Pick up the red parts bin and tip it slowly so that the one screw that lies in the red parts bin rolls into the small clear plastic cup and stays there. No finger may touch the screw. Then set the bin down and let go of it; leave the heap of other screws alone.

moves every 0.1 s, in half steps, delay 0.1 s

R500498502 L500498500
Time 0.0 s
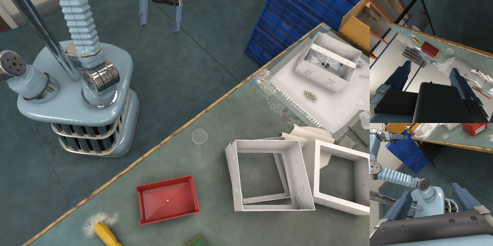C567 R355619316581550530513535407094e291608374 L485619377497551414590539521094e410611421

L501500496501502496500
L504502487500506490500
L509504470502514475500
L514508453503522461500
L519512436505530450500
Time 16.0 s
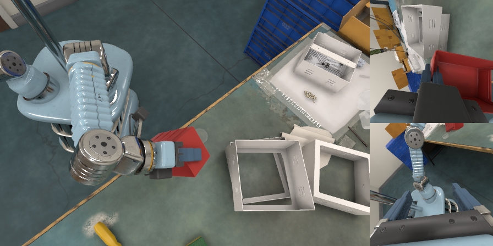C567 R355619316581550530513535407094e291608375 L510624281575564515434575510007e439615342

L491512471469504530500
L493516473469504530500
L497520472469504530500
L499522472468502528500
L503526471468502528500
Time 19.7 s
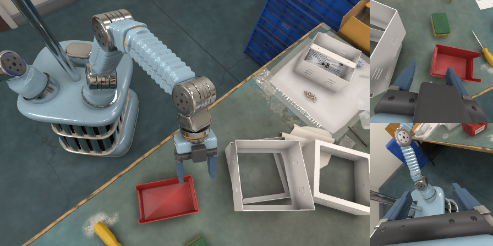C567 R355619316581550530513535407094e291608375 L513641274509580441402497481085e455612365

hold
L504490501
hold
hold
hold
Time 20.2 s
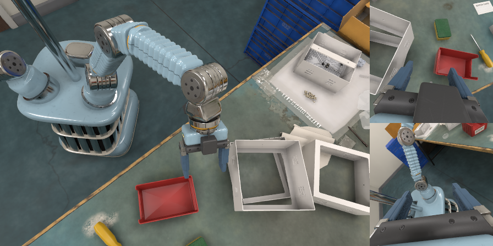C567 R355619316581550530513535407094e291608375 L516636275508580441402497482085e456613363

hold
hold
hold
hold
hold
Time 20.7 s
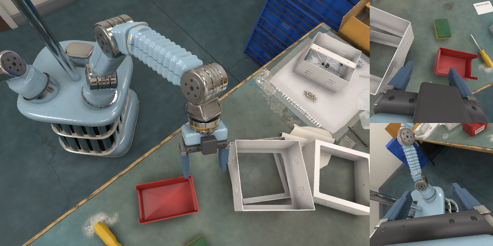C567 R355619316581550530513535407094e291608375 L516636275508580441402497482085e456613363

done
